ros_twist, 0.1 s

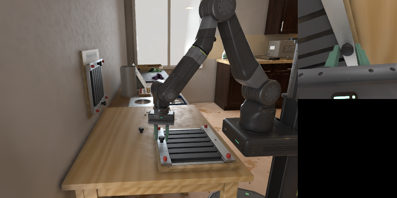R 524 63 51, 0 0 -100, 98 -19 0, 35. Base. Camera 591 824 464, -2 -96 -29, -100 3 -3

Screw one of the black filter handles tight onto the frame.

twist: {linear: {x: 0.005, y: -0.004, z: -0.008}, angular: {x: 0.00, y: 0.01, z: 1.93}}
gripper: {position: 0.035}
cmd_vel: {linear: {x: 0.000, y: 0.000}, angular: {z: 0.00}}
